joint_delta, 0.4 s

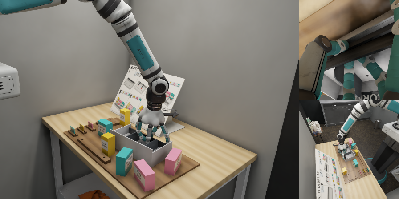R joints 23 63 84 17 37 141, 609 -183 48, 3 18 -98, -100 -3 -4, 13, tips 0 -14 146, 89 -29 145, 10 12 145, -9 11 146, -89 -29 145. Torso joints 885. Base. Camera -63 -767 518, 72 62 -32, 67 -74 4

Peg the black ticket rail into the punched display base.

R500497503501500500501t500499500i501500500m500501500r499500500l500500500 B500500500
